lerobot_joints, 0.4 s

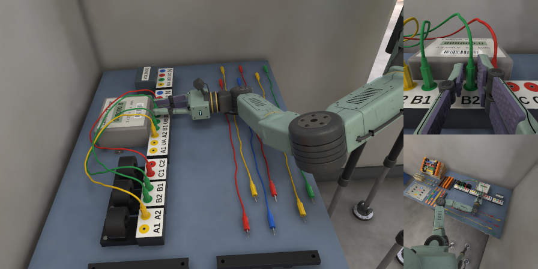R joints -17 91 112 117 10 -79 70, 772 -356 66, 92 -38 -6, -38 -92 1, 18. Torso joints 621. Base. Camera 924 365 617, -27 -69 -68, -91 41 -6
{"j1.pos": -16.8, "j2.pos": 90.9, "j3.pos": 112.5, "j4.pos": 117.0, "j5.pos": 10.5, "j6.pos": -79.0, "j7.pos": 69.6, "grip.pos": 15, "t1.pos": 620.7, "forward.pos": 0.0, "left.pos": 0.0, "turn_left.pos": 0.0}

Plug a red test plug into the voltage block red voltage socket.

{"j1.pos": -18.3, "j2.pos": 92.1, "j3.pos": 111.4, "j4.pos": 121.9, "j5.pos": 9.3, "j6.pos": -81.9, "j7.pos": 70.8, "grip.pos": 14, "t1.pos": 620.8, "forward.pos": -0.1, "left.pos": 0.2, "turn_left.pos": 0.0}
